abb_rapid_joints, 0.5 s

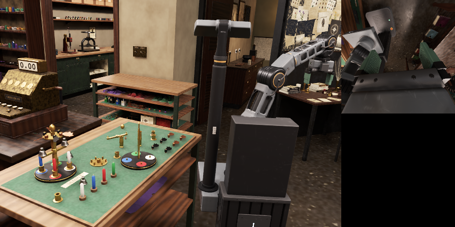R joints 64 12 56 0 112 -64, 237 -358 480, 0 0 -100, 0 -100 0, 94. Torso joints 526. Base. Camera -1175 327 731, 95 2 -30, 3 -100 4
MoveAbsJ [63.6,12.1,56.0,0.0,111.9,-63.6], vmax, fine, tool0;
g_MoveTo 94.0;
Set_torso [525.7];
Set_base [0.0,0.0,0.0];

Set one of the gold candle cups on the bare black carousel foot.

MoveAbsJ [63.4,12.1,56.0,0.0,111.9,-63.4], vmax, fine, tool0;
Set_base [21.2,1.8,10.2];
